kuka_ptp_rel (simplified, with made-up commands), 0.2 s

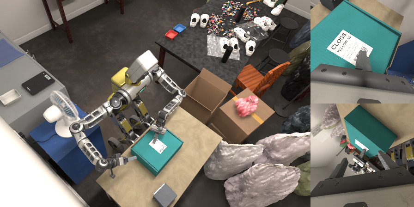R joints 77 102 -75 92 -30 79 39, 359 -423 222, 34 78 -53, -64 -21 -74, 90. L joints 69 4 -74 99 -120 65 16, 394 -186 128, 19 -65 -74, -96 -27 0, 0. Torso joints 316. Base. Camera 673 -772 1576, -27 49 -83, 80 60 9

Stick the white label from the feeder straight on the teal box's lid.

R: PTP_REL {A1 -0.03, A2 0.05, A3 -0.04, A4 0.11, A5 0.03, A6 -0.08, A7 -0.03}
L: PTP_REL {A1 -0.16, A2 0.05, A3 -0.16, A4 0.01, A5 -0.16, A6 -0.16, A7 0.01}
